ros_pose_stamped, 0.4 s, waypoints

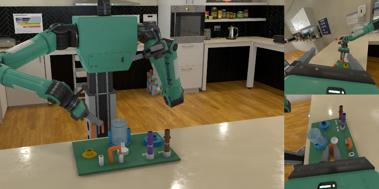R 583 -178 1040, 6 74 -67, 100 -8 1, 13. L 488 58 1298, 52 -85 -7, -78 -45 -43, 110. Base. Camera 1792 -449 1515, -90 34 -28, 36 93 0
right_pose: {position: {x: 0.5833, y: -0.1783, z: 1.0402}, orientation: {x: -0.670, y: -0.621, z: -0.301, w: 0.273}}
right_gripper: {position: 0.0129}
left_pose: {position: {x: 0.4880, y: 0.0579, z: 1.2978}, orientation: {x: 0.544, y: -0.490, z: 0.654, w: 0.191}}
left_gripper: {position: 0.1100}
base: {forward: 0.0000, left: 0.0000, turn_left: 0.000}

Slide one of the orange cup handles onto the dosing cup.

right_pose: {position: {x: 0.5076, y: -0.1384, z: 1.0352}, orientation: {x: -0.665, y: -0.618, z: -0.307, w: 0.285}}
right_gripper: {position: 0.0000}
left_pose: {position: {x: 0.4891, y: 0.0588, z: 1.2977}, orientation: {x: 0.544, y: -0.490, z: 0.654, w: 0.191}}
